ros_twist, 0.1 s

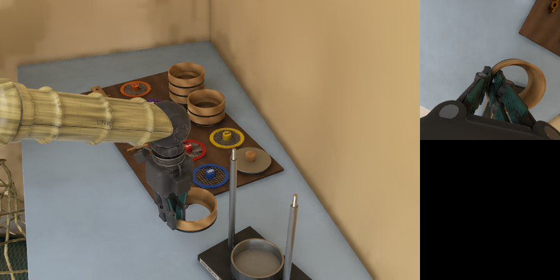R 666 -399 124, 0 2 -100, 83 56 1, 9. Base. Camera 693 -1276 942, 5 81 -58, 100 -6 0

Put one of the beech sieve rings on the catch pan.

twist: {linear: {x: 0.059, y: -0.219, z: -0.009}, angular: {x: 0.00, y: 0.00, z: 0.00}}
gripper: {position: 0.000}
cmd_vel: {linear: {x: 0.000, y: 0.000}, angular: {z: 0.00}}
